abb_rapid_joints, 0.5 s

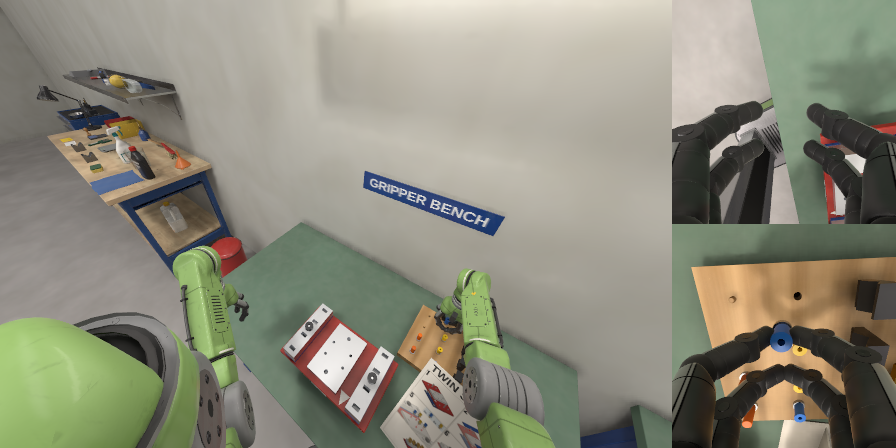R joints 3 25 30 29 149 101 -104, 616 -222 95, 1 0 -100, -35 -94 -1, 9, tips 19 -14 146, 18 11 146, -18 5 145, -18 -5 145. L joints 45 -35 83 66 118 150 -137, 327 442 241, 0 0 -100, 87 -50 0, 35, tips 18 26 146, 18 -25 146, -18 -26 147, -18 26 147. Torso joints 843. Base. Camera 115 28 900, 72 25 -64, 33 -94 0
T_ROB_R: MoveAbsJ [2.7,25.1,30.4,29.3,148.8,101.4,-103.8], vmax, fine, tool0;
T_ROB_R: g_MoveTo 9.4;
T_ROB_R: Set_thumb [18.7,-13.9,146.0];
T_ROB_R: Set_index [18.4,11.5,146.0];
T_ROB_R: Set_middle [-18.4,5.3,145.3];
T_ROB_R: Set_ring [-18.4,-5.4,145.3];
T_ROB_L: MoveAbsJ [45.0,-35.3,82.7,66.1,118.4,149.7,-136.5], vmax, fine, tool0;
T_ROB_L: g_MoveTo 35.3;
T_ROB_L: Set_thumb [18.1,25.8,146.2];
T_ROB_L: Set_index [18.4,-25.4,146.4];
T_ROB_L: Set_middle [-18.4,-25.6,146.6];
T_ROB_L: Set_ring [-18.4,26.0,146.8];
Set_torso [843.4];
Set_base [0.0,0.0,0.0];

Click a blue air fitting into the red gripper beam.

T_ROB_R: MoveAbsJ [-8.6,2.0,53.8,40.4,140.7,117.9,-123.1], vmax, fine, tool0;
T_ROB_R: g_MoveTo 0.0;
T_ROB_R: Set_thumb [18.7,-1.1,140.4];
T_ROB_R: Set_index [18.4,-6.4,137.4];
T_ROB_R: Set_middle [-18.4,-11.6,136.3];
T_ROB_R: Set_ring [-18.4,11.6,136.3];
T_ROB_L: MoveAbsJ [44.9,-35.2,82.7,66.0,118.3,149.7,-136.5], vmax, fine, tool0;
T_ROB_L: g_MoveTo 35.1;
T_ROB_L: Set_index [18.4,-25.1,146.2];
T_ROB_L: Set_middle [-18.4,-25.9,146.3];
T_ROB_L: Set_ring [-18.4,26.7,147.0];
Set_base [0.0,-0.1,0.0];
